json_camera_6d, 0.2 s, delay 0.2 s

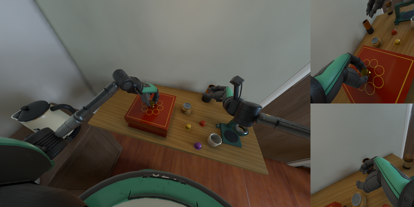R 266 -56 521, -48 -14 87, 81 -46 38, 29, tips 15 25 124, 23 69 125, 6 69 125, -10 40 66, -21 39 60. L -20 -7 549, 3 63 78, -75 52 -40, 17, tips 15 -30 124, 24 -64 126, 6 -60 125, -10 -43 56, -22 -42 50. Base. Head 8 48. Camera 543, -1 -64 -77
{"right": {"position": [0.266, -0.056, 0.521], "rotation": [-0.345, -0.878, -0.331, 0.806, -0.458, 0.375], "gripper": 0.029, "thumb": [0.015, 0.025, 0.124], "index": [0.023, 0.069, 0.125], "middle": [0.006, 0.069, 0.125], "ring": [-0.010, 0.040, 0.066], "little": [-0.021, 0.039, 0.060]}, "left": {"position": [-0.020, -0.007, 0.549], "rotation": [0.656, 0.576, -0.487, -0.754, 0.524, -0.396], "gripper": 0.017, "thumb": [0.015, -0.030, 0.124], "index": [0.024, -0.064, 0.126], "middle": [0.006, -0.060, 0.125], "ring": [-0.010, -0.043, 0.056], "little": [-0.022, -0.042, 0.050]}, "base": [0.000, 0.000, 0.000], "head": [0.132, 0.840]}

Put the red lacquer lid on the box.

{"right": {"position": [0.266, -0.056, 0.521], "rotation": [-0.345, -0.878, -0.331, 0.806, -0.458, 0.375], "gripper": 0.030, "thumb": [0.014, 0.024, 0.124], "index": [0.023, 0.069, 0.125], "middle": [0.006, 0.069, 0.125], "ring": [-0.010, 0.040, 0.066], "little": [-0.021, 0.039, 0.060]}, "left": {"position": [-0.020, 0.000, 0.556], "rotation": [0.656, 0.576, -0.487, -0.754, 0.525, -0.395], "gripper": 0.003, "thumb": [0.018, -0.051, 0.117], "index": [0.022, -0.050, 0.121], "middle": [0.006, -0.053, 0.122], "ring": [-0.011, -0.043, 0.056], "little": [-0.021, -0.042, 0.051]}, "base": [0.000, 0.000, 0.000], "head": [0.133, 0.840]}
